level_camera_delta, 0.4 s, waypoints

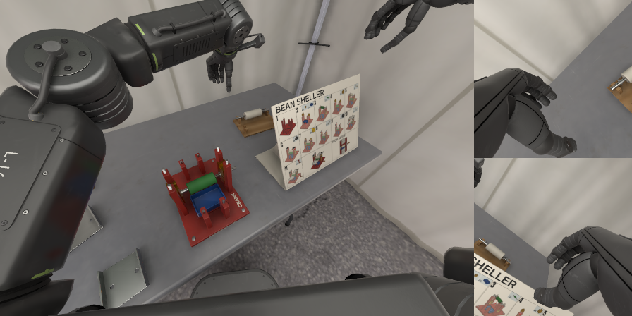R 314 109 431, -12 96 27, -41 -29 86, 35, tips 12 15 104, 18 63 105, 3 63 105, -11 64 102, -23 65 92. L -41 252 526, 0 100 0, 42 0 -91, 56, tips 13 -5 104, 17 -74 105, 4 -73 105, -10 -74 102, -23 -74 92. Base. Camera 1268, 0 77 64, 100 0 0

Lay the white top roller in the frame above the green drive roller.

R500500499500500500499t500500500i500500500m500500500r500501500l500500500 L500499499500500500500t500500500i500500500m500500500r500500500l500499500 B588431500
